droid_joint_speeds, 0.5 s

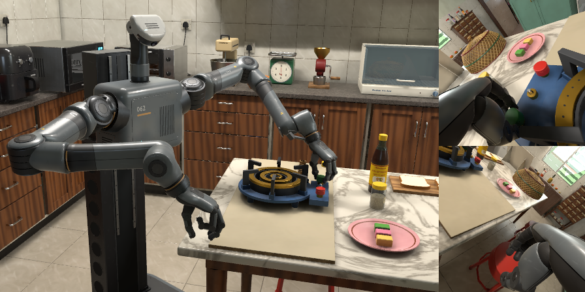R joints 32 78 -31 116 85 -57 -4, 565 -250 123, 0 0 -100, 71 70 0, 30, tips 17 23 123, 26 70 125, 6 70 124, -13 40 66. L joints 75 104 -102 116 63 -26 45, 548 428 77, 0 0 -100, -100 4 0, 22, tips 14 -26 123, 25 -65 125, 6 -62 123, -14 -43 56. Torso joints 559. Base. Camera 1271 -1041 681, -61 74 -29, 77 64 2

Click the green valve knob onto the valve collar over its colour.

[0.00, 0.00, 0.00, 0.00, 0.00, 0.00, 0.00, 0.68, 0.000, 0.000, 0.000, 0.000, 0.000, 0.000, 0.000, 0.000, 0.000, 0.000, 0.000, 0.000, 0.00, 0.00, 0.00, -0.01, 0.00, 0.00, 0.00, 0.63, 0.003, 0.020, 0.002, 0.003, -0.023, 0.000, 0.000, -0.025, 0.002, 0.000, 0.002, 0.010, 0.000, 0.000, 0.000, 0.002]
